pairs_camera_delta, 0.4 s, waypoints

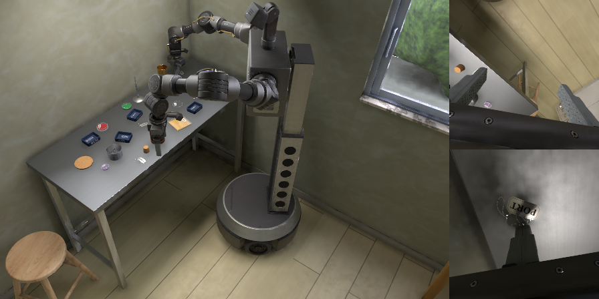R -312 -502 2528, -2 73 69, 84 38 -38, 0. L -266 -26 1617, -2 73 69, -4 69 -73, 110. Base. Camera 1387, 2 -73 -69

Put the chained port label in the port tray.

R: position x=+21 y=-125 z=-96 grip=+1 | L: position x=+0 y=+0 z=+0 | base forward=+0 left=+0 turn_left=+0.0
